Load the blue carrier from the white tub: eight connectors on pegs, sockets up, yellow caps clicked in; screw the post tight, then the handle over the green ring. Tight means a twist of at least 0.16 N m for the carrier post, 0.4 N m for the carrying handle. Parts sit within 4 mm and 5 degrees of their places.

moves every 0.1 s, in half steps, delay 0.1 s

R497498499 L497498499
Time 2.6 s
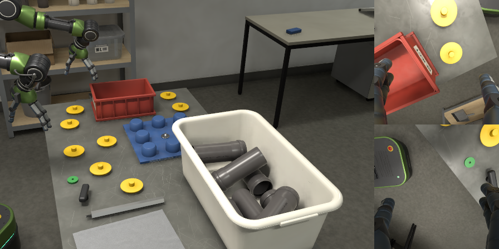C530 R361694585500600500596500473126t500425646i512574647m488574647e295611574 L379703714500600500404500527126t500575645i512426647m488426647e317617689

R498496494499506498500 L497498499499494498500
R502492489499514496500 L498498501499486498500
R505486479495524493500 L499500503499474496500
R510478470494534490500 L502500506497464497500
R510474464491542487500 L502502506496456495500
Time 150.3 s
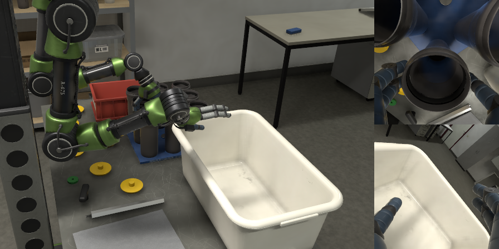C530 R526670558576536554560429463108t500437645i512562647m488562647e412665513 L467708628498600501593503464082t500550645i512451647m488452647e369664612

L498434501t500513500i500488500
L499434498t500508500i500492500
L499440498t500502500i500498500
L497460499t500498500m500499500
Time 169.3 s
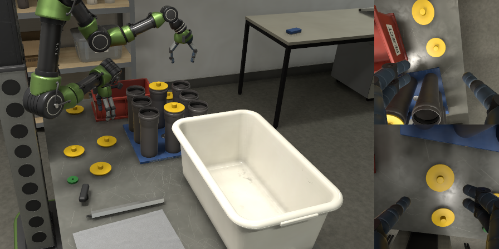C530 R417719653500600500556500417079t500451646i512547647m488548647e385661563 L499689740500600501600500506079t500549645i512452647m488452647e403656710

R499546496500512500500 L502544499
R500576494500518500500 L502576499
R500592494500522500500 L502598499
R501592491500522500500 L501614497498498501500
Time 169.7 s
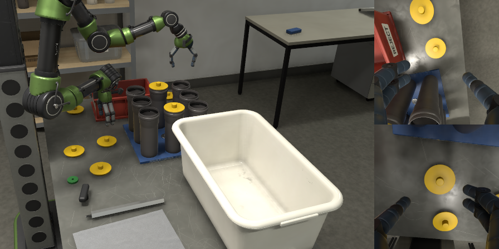C530 R417727652500600500551500414079t500451646i512547647m488548647e384661563 L499697740500600501600500506079t500549645i512452647m488452647e402657709

R500578494501520497500 L501622497
R500552494 L499626496
L496626495
L493624494501498497500
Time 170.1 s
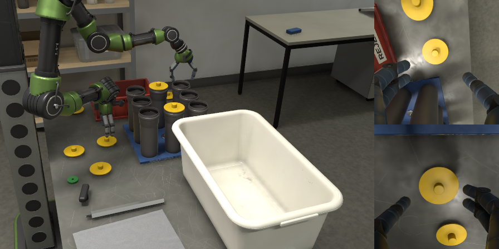C530 R417739651500600500542500409079t500451646i512547647m488548647e385661562 L500716740499600500600501507080t500549645i512452647m488452647e402657709

R497502499500500500500 L493616494
L493600494
L492578495
L492548497
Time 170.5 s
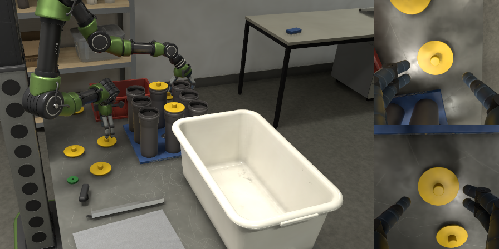C530 R417740651500600500542500409079t500451646i512547647m488548647e385661562 L499735739499600500600501508080t500549645i512452647m488452647e403656709

L494524496
hold
hold
hold
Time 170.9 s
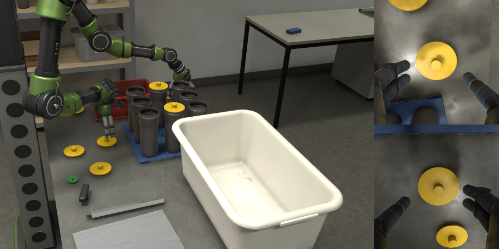C530 R417740651500600500542500409079t500451646i512547647m488548647e385661562 L499739738500600500600500508080t500549645i512452647m488452647e404656709

hold
R499512498t500508500i500492500m500492500 L500512500t500491500i500508500m500509500
R499526498t500512500i500489500m500488500 L501526502t500488500i500512500m500512500
R499542496t500512500i500489500m500488500 L501542502t500488500i500512500m500512500
R497546499t500512500i500488500m500488500 L501546502t500488500i500512500m500512500
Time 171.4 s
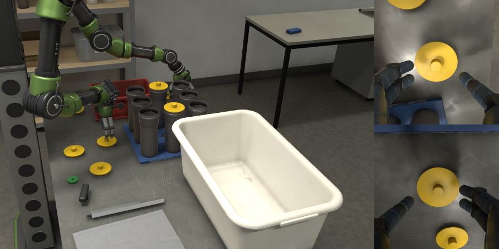C530 R417742651500600500542500409064t500459646i512540647m488540647e385661562 L499742738500600500600500508063t500540645i512460647m488461647e405655710

R497544497t500512500i500488500m500488500 L498544501t500488500i500512500m500512500
R497534499t500512500i500488500m500488500 L498532501t500488500i500512500m500512500
Rt500512500i500487500m500488500 L496520500t500488500i500512500m500512500
Rt500513500i500487500m500487500 L497508499t500488500i500512500m500512500
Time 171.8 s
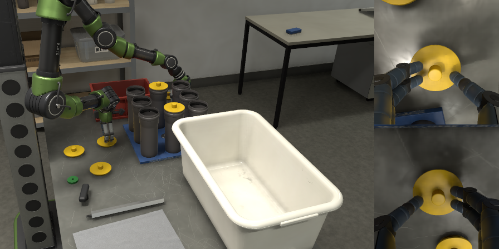C530 R417749651500600500542500409033t500474646i512525647m488525647e386662564 L499749739500600500600500508033t500525645i512475647m488475647e410652712

R497502499t500512500i500487500m500488500 Lt500489500i500512500m500512500
Rt500507497i500494498m500494498 Lt500496499i500503499m500503499
Rt500503500i500496500m500497500 Lt500488496i500510497m500510497
Rt500506498i500496498m500495498 Lt500498499i500502499m500502499
